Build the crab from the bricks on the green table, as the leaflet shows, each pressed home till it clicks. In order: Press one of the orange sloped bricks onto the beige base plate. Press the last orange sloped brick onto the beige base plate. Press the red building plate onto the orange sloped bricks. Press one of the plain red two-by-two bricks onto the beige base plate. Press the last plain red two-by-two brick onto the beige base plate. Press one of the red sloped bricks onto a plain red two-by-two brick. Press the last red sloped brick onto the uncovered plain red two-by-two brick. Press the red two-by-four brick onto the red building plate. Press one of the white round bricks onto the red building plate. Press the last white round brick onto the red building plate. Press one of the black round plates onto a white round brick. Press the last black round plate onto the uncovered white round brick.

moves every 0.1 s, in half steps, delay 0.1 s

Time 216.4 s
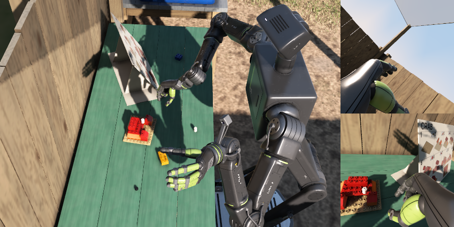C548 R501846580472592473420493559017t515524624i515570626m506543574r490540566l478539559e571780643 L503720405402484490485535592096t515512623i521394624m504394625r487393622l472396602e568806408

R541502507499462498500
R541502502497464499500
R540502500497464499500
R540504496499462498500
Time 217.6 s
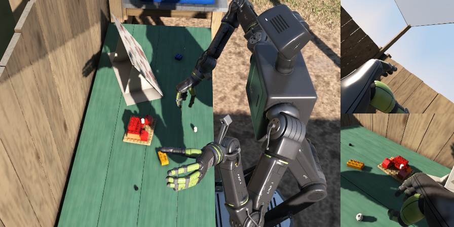C548 R526851575505593462402497480017t515524624i515570626m506543574r490540566l478539559e587767650 L503720405402484490485535592096t515512623i521394624m504394625r487393622l472396602e568806408

R530510474500462500500
R529510473502462499500e471498496
R528512471502462499500
R526512472502462499500
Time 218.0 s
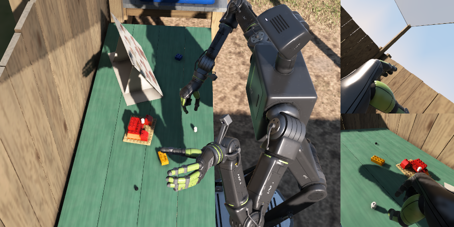C548 R533853570516593466411498454017t515524624i515570626m506543574r490540566l478539559e582766649 L503720405402484490485535592096t515512623i521394624m504394625r487393622l472396602e568806408

R526514472501464497500
R522516472502464499500e450504484
R519516475500468500500e460508486
R516516479500474500500e472514489
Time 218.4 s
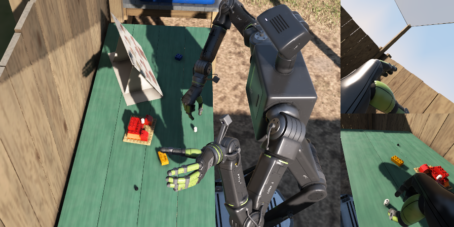C548 R538857564525593472427499432017t515524624i515570626m506543574r490540566l478539559e572767646 L502720405402484490485535592096t515512623i521394624m504394625r487393622l472396602e568806408

R511516486500480500500e480518490
R506514490500486500500e486514494
R505508496e496510497
R504502498500498500500e496504497
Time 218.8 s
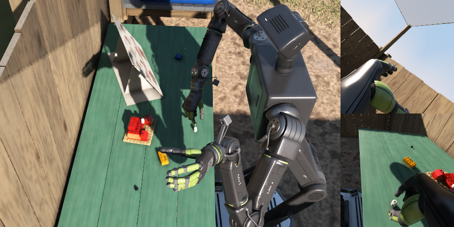C548 R540860561528593475436499423017t515524624i515570626m506543574r490540566l478539559e569770645 L502721405402484490485535592096t515512623i521394624m504394625r487393622l472396602e568806408

Re497500499
hold
R500500500
R494512496
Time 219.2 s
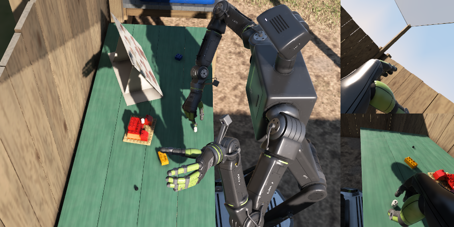C548 R540860561529593476437499423017t515524624i515570626m506543574r490540566l478539559e568770645 L502721405402484490485535592096t515512623i521394624m504394625r487393622l472396602e568806408

R487524491502500499500
R484530490
R485528492i500499500
R491524495t500505499i500494499r500500499
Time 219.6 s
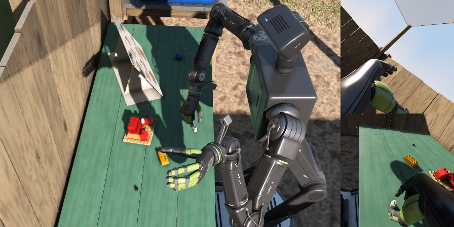C548 R537866560529593476437500423017t515524624i515570626m506543574r490540566l478539559e563774641 L502721405402484490485535592096t515512623i521394624m504394625r487393622l472396602e568806408

R499520498t500502500i500497500r499500500
R503514501t500505499i500495499r500500499
R503508501t500498500i499500500r500500501
Rt500499500i500501500
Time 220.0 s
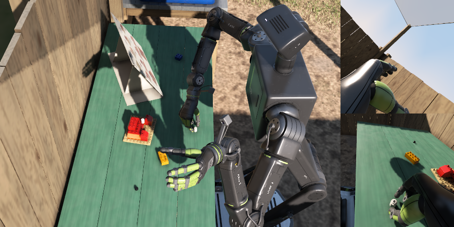C548 R536870559529593476437500423011t515528624i515565625m506543574r490540565l478539559e562776640 L503720405402484490485535592096t515512623i521394624m504394625r487393622l472396602e568806408

R500500500t500499501
Rt500503500i500496500
Rt500504500
Rt500505500i500495500
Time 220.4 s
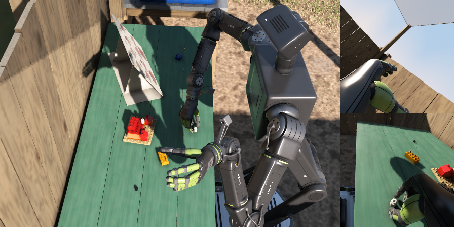C548 R536870559529593476437500423010t515529624i515564625m506543574r490540566l478539559e562776640 L502721405402484490485535592096t515512623i521394624m504394625r487393622l472396602e568806408

Ri500495500
Rt500503500i500495500
Rt500504500i501495500
Rt500501499i500498499
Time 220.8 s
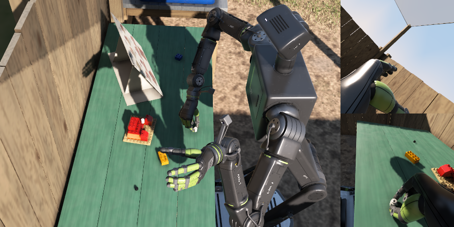C548 R536870559529593476437500423005t515532624i516560626m506543574r490540566l478539559e562776640 L503721405402484490485535592096t515512623i521394624m504394625r487393622l472396602e568806408

Rt500506498i501494497m500500499r500500498
Rt501511497i502489496m500500497r500500497l501500497
Rt501513496i502489496r500500497
Rm500500497r500500497
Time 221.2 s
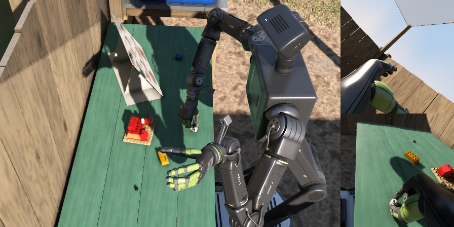C548 R536870559529593476437500423003t515533624i516558625m506543572r490540564l479540557e562776640 L503721405402484490485535592096t515512623i521394624m504394625r487393622l472396602e568806408

Ri501488496m500500497r500500497l501500498
Ri502488496m500500497r500500497l500500498
Rt501512496m500500497r500500497l500500498
Rt501513496i502487496m500500497r500500497l500500498
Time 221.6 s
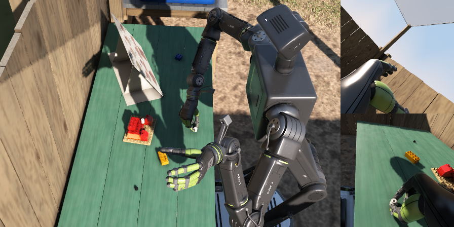C548 R536870559529593476437500423003t515533624i516558625m506544568r490540560l479540554e562776640 L503721405402484490485535592096t515512623i521394624m504394625r487393622l472396602e568806408

Rt502513496m500500497r500501497l500501498
R502490499m500500497l500501498
R502478499
R500462500m500501498r500501499l500501499e520486513
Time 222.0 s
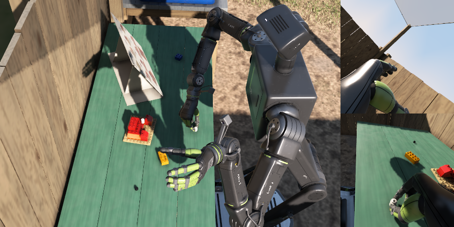C548 R536868559529593476437500423003t515533624i516558625m506544565r490541557l478541552e562775641 L502721405402484490485535592096t515512623i521394624m504394625r487393622l472396602e568806408

R500448496
R488442479500502500500
R470442457500504500500t501513496m500500499r499501499
R449448440500506500500
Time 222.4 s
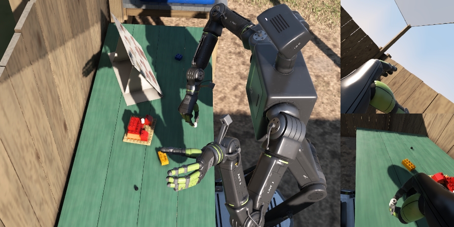C548 R533857555529593476435500424003t515533624i516558625m506545563r490541557l478541551e563772642 L503720405402484490484535592096t515512623i521394624m504394625r487393622l472396602e569806408

R432458433500506500500
R418468437500508500500
R410476448498510501500e435502454
R403482465498510501500
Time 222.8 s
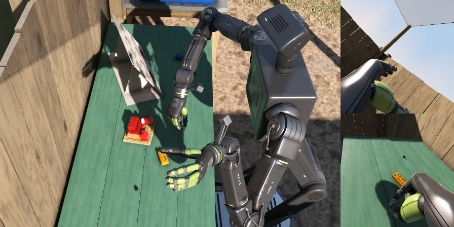C548 R516850541527593474431500427003t515533624i516558625m506545563r490542556l478542551e550773633 L502721405402484490485535592096t515512623i521394624m504394625r487393622l472396602e568806408

R397486481500508500500
R396492501501508502500
R396498519499510503500
R401506539498510501500
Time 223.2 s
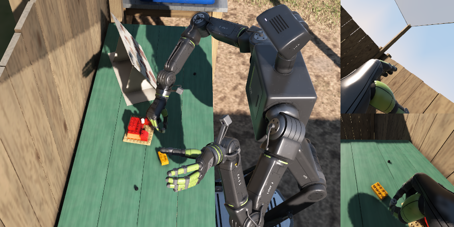C548 R493848540526593473427500432003t515533624i516558625m506545563r490542556l478542551e541774625 L502721404402484490485535592096t515512623i521394624m504394625r487393622l472396602e568806408

R408510549500508500500
R427514551501508502500
R447516546
R466520534501504502500
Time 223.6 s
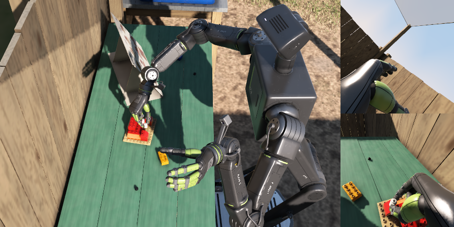C548 R476852550524593471423500436003t515533624i516558625m506545563r490542556l478542551e540780621 L502721405402484490485535592096t515512623i521394624m504394625r487393622l472396602e569806408

R481520520e494510487
R494512510
hold
hold
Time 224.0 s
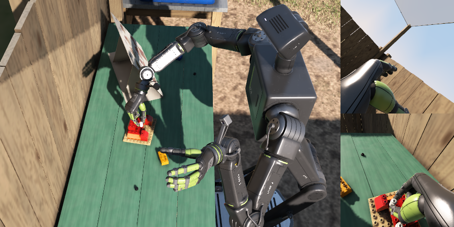C548 R473855553524593471423500437003t515533624i516558625m506545563r490542556l478542551e539782620 L503721405402484490485535592096t515512623i521394624m504394625r487393622l472396602e569806408

R503498501
R503500501
R501510502
R497522504
R498524501
R500520500
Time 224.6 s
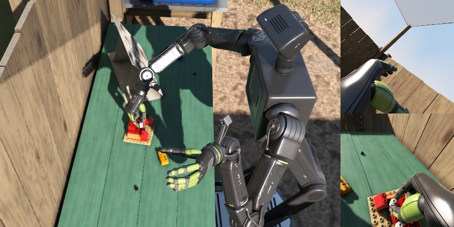C548 R473858553524593471423500437003t515533624i516558625m506545563r490542556l478542551e539785618 L503721405402484490485535592096t515512623i521394624m504394625r487393622l472396602e569806408

R502514499
R500508500
R499504498
R500502500
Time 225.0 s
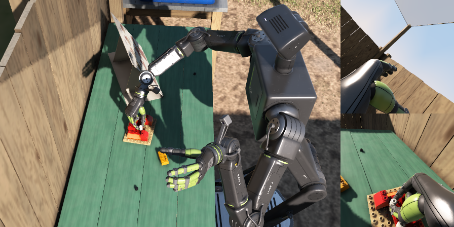C548 R472861553524593471423500437003t515533624i516558625m506545563r490542556l478542551e539786617 L503721405402484490485535592096t515512623i521394624m504394625r487393622l472396602e569806408

hold
R503500501
hold
R503500501
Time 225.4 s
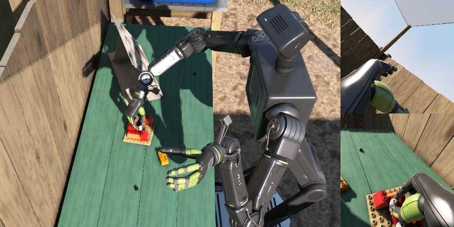C548 R472861553523593471423500437003t515533624i516558625m506545563r490542556l478542551e539787617 L503721405402484490485535592096t515512623i521394624m504394625r487393622l472396602e569806408

hold
hold
R503498501t502515495i503485494r500501499
Rt502516495i503484493
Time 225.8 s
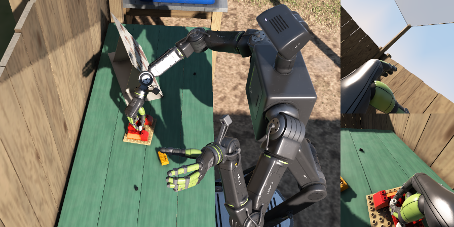C548 R472861553523593471423500437003t515533624i516558625m506545563r490542556l478542551e539787617 L503721405402484490485535592096t515512623i521394624m504394625r487393622l472396602e569806408

R501498502t502517494i503483493
R501500502
hold
R503500501
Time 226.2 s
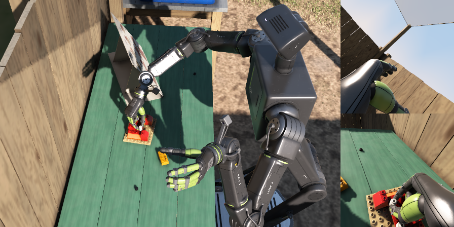C548 R472862553524593471423500437003t516533624i516558625m506545563r490543556l478542551e539787617 L503721405402484490485535592096t515512623i521394624m504394625r487393622l472396602e569806408

R503502501
hold
R501504502
hold
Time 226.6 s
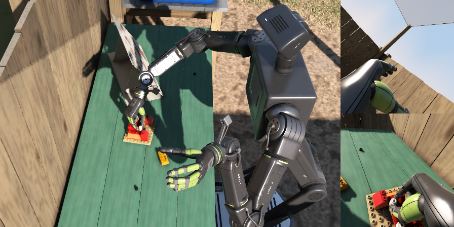C548 R472862553523593471423500437003t516533624i516558625m506545563r490543556l478542551e539787616 L503721405402484490485535592096t515512623i521394624m504394625r487393622l472396602e569806408

R501504502
R501504502
R503502501
R504502503
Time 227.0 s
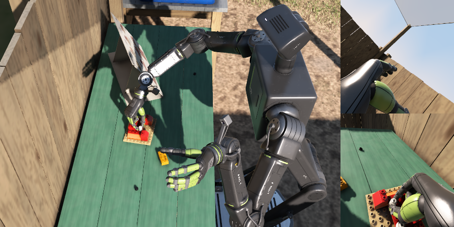C548 R472862553524593471423500437003t516533624i516558625m506545563r490543556l478542551e539788616 L503721405402484490485535592096t515512623i521394624m504394625r487393622l472396602e569806408

R504502503
hold
hold
R503504501501502502500
R504506503502502504500
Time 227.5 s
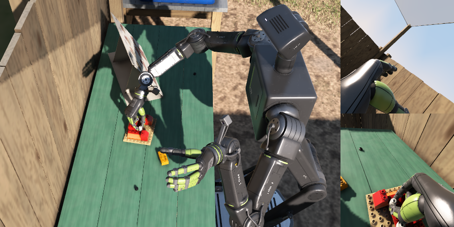C548 R472862553523593471423499437003t516533624i516558625m506545563r490543556l478542551e539788616 L503721405402484490485535592096t515512623i521394624m504394625r487393622l472396602e569806408

R504506505500500504500
R503508505497500504500
R500510504500500496500
R499510503505500491500
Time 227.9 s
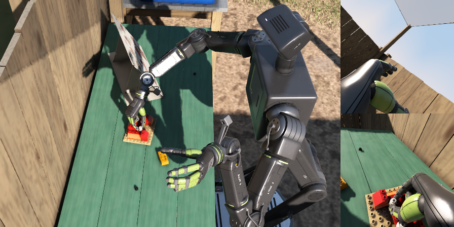C548 R472863554521593470422497437002t517534624i516557625m506545563r490543556l478542551e540788616 L503721404402484490484535592096t515512623i521394624m504394625r487393622l472396602e569806408

R502506499509500496500t499516495
R505506497512500505500
R507506501505500511500
R508506503496498511500
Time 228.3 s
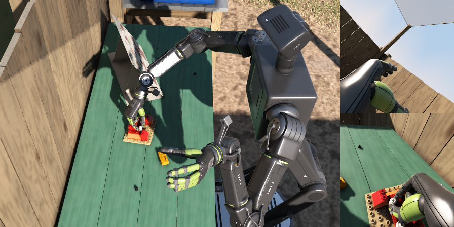C548 R472863553521594475422500437003t517533624i516556625m506545563r490543556l478542551e539786617 L503721405402484490485535592096t515512623i521394624m504394625r487393622l472396602e568806408

R506508504495498503500
R504508503497500495500
R504508503499500494500
hold
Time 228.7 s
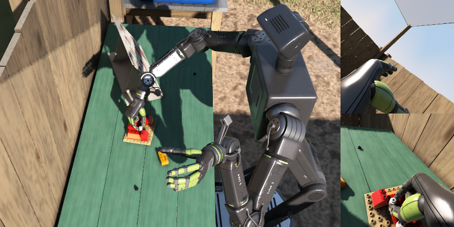C548 R472863553520594472422498437003t517533624i516557625m506545563r490543556l478542551e540788617 L503721405402484490485535592096t515512623i521394624m504394625r487393622l472396602e568806408

hold
hold
R504502500
R504500500t499513496i502489496
R504498500t500504499i501496499
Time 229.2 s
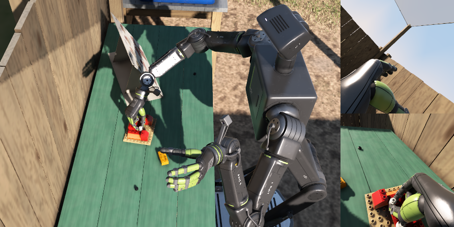C548 R472863553521594472422498437003t517533624i516557625m506545563r490543556l478542551e540788617 L502721405402484490485535592096t515512623i521394624m504394625r487393622l472396602e568806408

R504496500t500499500i500501500
Rt500497500i499503500
R502496499t500495500i499504500
R502486499
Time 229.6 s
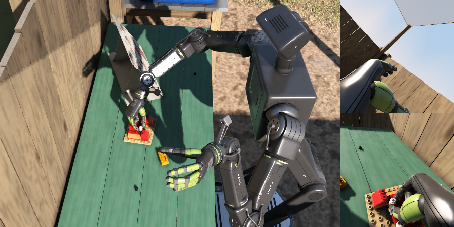C548 R472863553521594472422499437007t517530624i516560625m506545563r490543556l478542551e540787617 L503721405402484490485535592096t515512623i521394624m504394625r487393622l472396602e569806408

R502474499t501498500i500503500
R501460502t500499500i500503500m500500502r500498502l500499502e497472512
R501450502t499500500i500503500m500499507r500498506l500499503e495466513
R501452502i499503500m500500505r500500505l501497504e497470512
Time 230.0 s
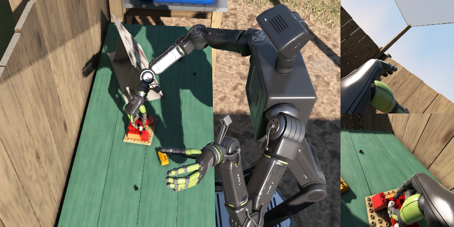C548 R472855553521594472422498437012t517528624i516564625m506544565r490541558l478541553e539782620 L502721405402484490485535592096t515512623i521394624m504394625r487393622l472396602e568806408

R503464501t498500500m500500503r500500503l501499505
R503480501m500498504r500500502
Rm500498504r500500502l500501503
Rm500499504r500500502l500500502
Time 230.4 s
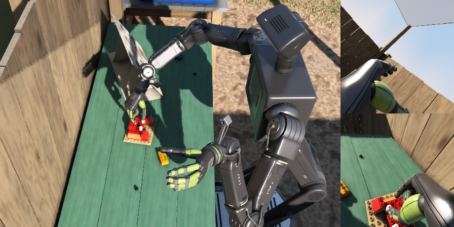C548 R472851553521594472422499437012t515528624i515566625m506542571r490541562l478540558e539779621 L503721405402484490485535592096t515512623i521394624m504394625r487393622l472396602e568806408

Rr500500502
Rr500500502
Rt500496501i500506501
Rt500484502i499518502m500501501r500499501
Rt500471501i499531500r500499501
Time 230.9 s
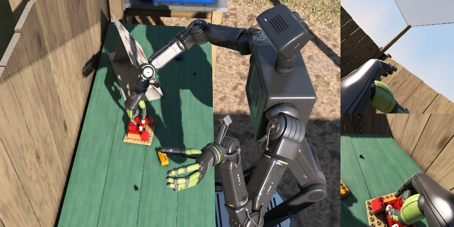C548 R472851553521594472422499437021t515522625i515574627m506543573r490541565l478539559e539779621 L503721405402484490485535592096t515512623i521394624m504394625r487393622l472396602e568806408

Rt500470499i500531497m500501501
Rt500476497
Ri501509498
Rt500494498
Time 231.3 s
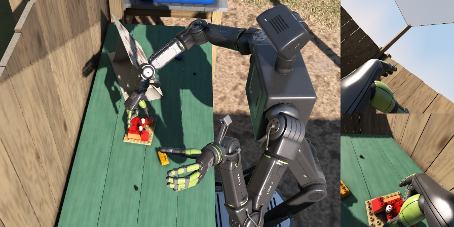C548 R472851553521594472422499437069t515490624i515605624m506543574r490540566l478539559e539779621 L503721405402484490485535592096t515512623i521394624m504394625r487393622l472396602e568806408

hold
hold
R509498509500502500500t500514502i500491502
R517498521500506500500t500517500i500488502
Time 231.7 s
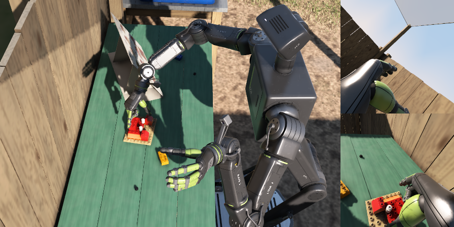C548 R473851554521594472422499437067t515491623i515603624m506543574r490540566l478539559e540779622 L502721405402484490485535592096t515512623i521394624m504394625r487393622l472396602e568806408

R526498536500514500500t500515496i500487500
R537498549500520500500t500511490i500489494
R548500561498524501500t501511484i500488487
R557500572497530499500t501510487i501488484
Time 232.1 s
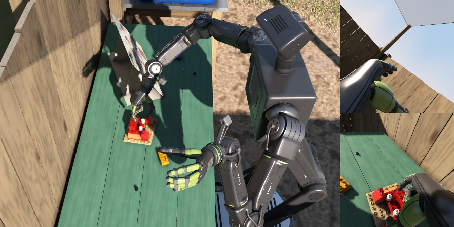C548 R480851564517594469414498448037t516512615i515584619m506543574r490540566l478539559e549775632 L503721405402484490485535592096t515512623i521394624m504394625r487393622l472396602e568806408

R564500582499534498500t501513492i501490489e567462556
R567500588499536498500t501510497i501490495
R569500587499538498500t501505499i501491499
R571502586499538498500
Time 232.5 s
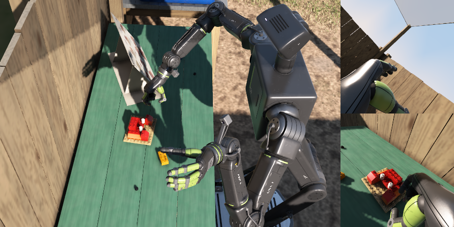C548 R493851582509593465404499473018t517524606i517571608m506543574r490540566l478539559e566768644 L503720405402484490485535592096t515512623i521394624m504394625r487393622l472396602e569806408

R571502586497538499500t500499500
R571504588497538499500
R571504588499536498500t500503500i500499500
R569504587499534498500t500500499i500498499
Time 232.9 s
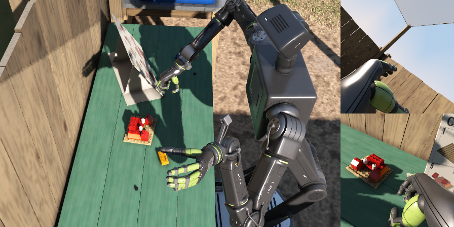C548 R508852601499593462400499501017t517524606i517568608m506543574r490540566l478539559e586764650 L503720405402484490485535592096t515512623i521394624m504394625r487393622l472396602e569806408

R569504587500528500500t500504499i501495498m500500498r500500499l501500499
R568506585500518500500t500501500i500498500m499500500r500500501l501500500
R568508585500510500500t500504499i500497499m500500499r500500499l501500499
R567508588t500501501i499503501m500500501r500500501l500500501
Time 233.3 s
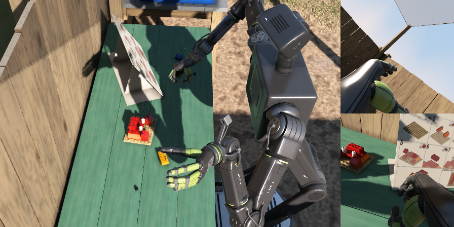C548 R522854620493593463401499516012t517527606i518565607m506543573r490540566l479539559e601757651 L503720405402484490485535592096t515512623i521394624m504394625r487393622l472396602e569806408

R567510588
R569514587
R566518586
R563522583e502496499
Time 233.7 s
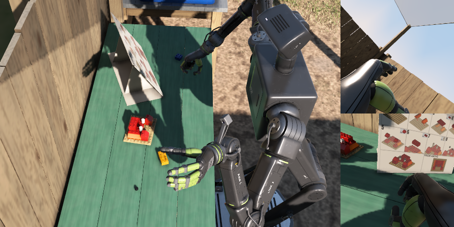C548 R536857639493593463401499517013t517527607i517567608m506543574r490540566l479539560e609754650 L503720405402484490485535592096t515512623i521394624m504394625r487393622l472396602e568806408

R554526569e492502502
R541530551e488514503
R524530531
R512526516
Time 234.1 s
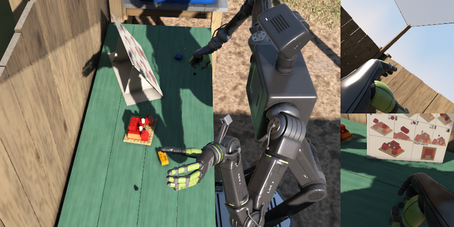C548 R545864652493592463401499517013t517527607i517567608m506543574r490540566l479539560e606756651 L503720405402484490485535592096t515512623i521394624m504394625r487393622l472396602e568806408

R505514506
hold
hold
hold
hold
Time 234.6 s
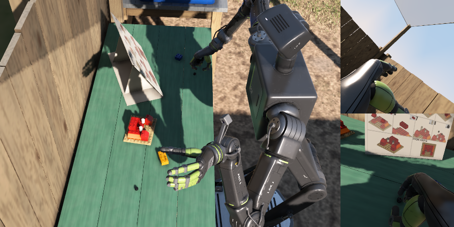C548 R546866653493593463401499517013t517527607i517567608m506543574r490540566l479539560e605757651 L503720405402484490485535592096t515512623i521394624m504394625r487393622l472396602e569806408

hold
R500500496
hold
R501498497
hold
